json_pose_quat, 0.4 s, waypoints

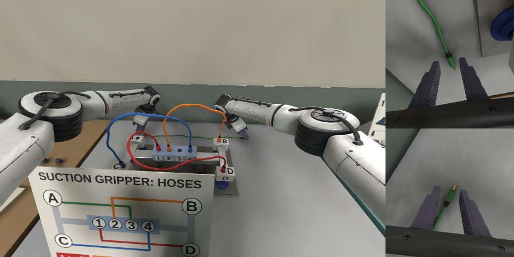R 636 -255 34, 15 -57 -81, -97 -26 0, 36. L 639 304 33, 7 45 -89, -99 16 0, 36. Base. Head 2 43. Camera 152 2 521, 73 2 -68, 3 -100 0
{"right": {"position": [0.636, -0.255, 0.034], "rotation": [0.187, 0.756, -0.578, 0.244], "gripper": 0.036}, "left": {"position": [0.639, 0.304, 0.033], "rotation": [0.177, -0.631, 0.740, 0.150], "gripper": 0.036}, "base": [0.000, 0.000, 0.000], "head": [0.031, 0.750]}

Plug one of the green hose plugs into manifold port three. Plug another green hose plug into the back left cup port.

{"right": {"position": [0.637, -0.255, 0.016], "rotation": [0.186, 0.756, -0.578, 0.244]}, "left": {"position": [0.639, 0.304, 0.016]}}
